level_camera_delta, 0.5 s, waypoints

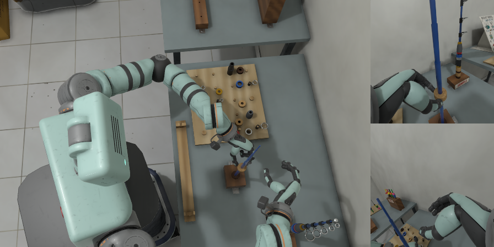R 233 894 201, -28 50 82, 95 1 32, 38, tips 13 14 104, 18 65 105, 3 65 106. L 178 1100 265, 1 82 -58, -100 0 -1, 11, tips 13 -23 104, 13 -55 104, 6 -37 57. Base. Camera 1305, 0 94 34, 100 0 0

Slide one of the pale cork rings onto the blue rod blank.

R500500500t500500500i500500500m500500500 L501614499500500500498t501499500i501500500m500500503
